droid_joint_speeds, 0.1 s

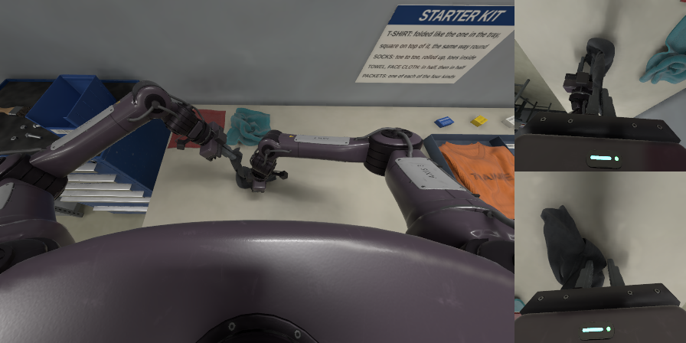R joints 63 18 -98 87 -62 -22 63, 397 10 22, 0 15 -99, -100 0 0, 27. L joints 54 51 -61 108 -72 0 49, 445 89 199, 0 -54 -84, 100 2 -1, 4. Torso joints 844. Base. Head 0 63. Camera 119 1 715, 45 0 -89, 0 -100 0

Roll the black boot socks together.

[0.00, -0.01, -0.01, -0.03, 0.01, 0.04, -0.06, 0.76, 0.00, 0.00, 0.00, 0.00, 0.00, 0.00, 0.00, 0.94, 0.000, 0.000, 0.000, 0.00, 0.00, 0.00]
